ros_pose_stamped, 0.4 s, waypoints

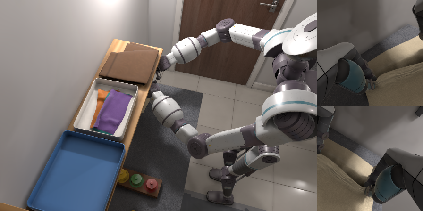R 758 -292 32, 6 4 -100, 100 -4 6, 0, tips 21 45 153, 29 60 154, 8 58 153. L 778 -115 36, 7 -4 -100, -100 5 -7, 0, tips 19 -47 154, 30 -62 155, 6 -64 154. Base. Camera 420 898 1522, 10 -57 -82, -97 -23 4
right_pose: {position: {x: 0.7580, y: -0.2917, z: 0.0319}, orientation: {x: 0.720, y: 0.693, z: 0.037, w: 0.007}}
right_gripper: {position: 0.0000}
right_thumb: {thumb_x: 0.0206, thumb_y: 0.0448, thumb_z: 0.1526}
right_index: {index_x: 0.0294, index_y: 0.0604, index_z: 0.1541}
right_middle: {middle_x: 0.0076, middle_y: 0.0579, middle_z: 0.1529}
left_pose: {position: {x: 0.7777, y: -0.1152, z: 0.0355}, orientation: {x: -0.690, y: 0.723, z: -0.038, w: 0.011}}
left_gripper: {position: 0.0000}
left_thumb: {thumb_x: 0.0192, thumb_y: -0.0473, thumb_z: 0.1541}
left_index: {index_x: 0.0304, index_y: -0.0620, index_z: 0.1547}
left_middle: {middle_x: 0.0059, middle_y: -0.0639, middle_z: 0.1544}
base: {forward: 0.0000, left: 0.0000, turn_left: 0.000}

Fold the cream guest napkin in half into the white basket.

right_pose: {position: {x: 0.7591, y: -0.2907, z: 0.0490}, orientation: {x: 0.723, y: 0.686, z: 0.074, w: 0.039}}
right_gripper: {position: 0.0002}
right_thumb: {thumb_x: 0.0244, thumb_y: 0.0733, thumb_z: 0.1413}
right_index: {index_x: 0.0285, index_y: 0.0407, index_z: 0.1449}
right_middle: {middle_x: 0.0072, middle_y: 0.0505, middle_z: 0.1486}
left_pose: {position: {x: 0.7730, y: -0.1147, z: 0.0520}, orientation: {x: -0.683, y: 0.725, z: -0.080, w: 0.042}}
left_thumb: {thumb_x: 0.0255, thumb_y: -0.0821, thumb_z: 0.1393}
left_index: {index_x: 0.0280, index_y: -0.0396, index_z: 0.1445}
left_middle: {middle_x: 0.0066, middle_y: -0.0551, middle_z: 0.1498}
base: {forward: 0.0000, left: -0.0001, turn_left: 0.000}
